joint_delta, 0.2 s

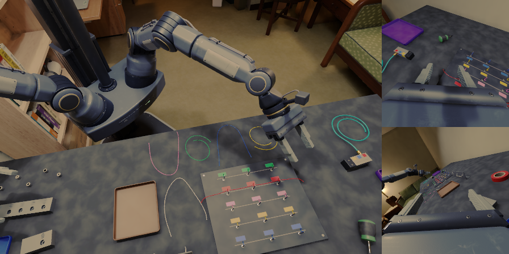R joints 96 18 14 102 64 98 64, 289 -498 954, 86 50 -7, 43 -80 -42, 110. L joints -26 66 -50 43 53 30 145, 827 90 944, 80 -20 -57, -24 -97 0, 60. Torso joints 391. Camera 781 -297 1467, -39 42 -82, 77 63 -5

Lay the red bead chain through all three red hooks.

R500500500500500499501500 L473455509568501484469500
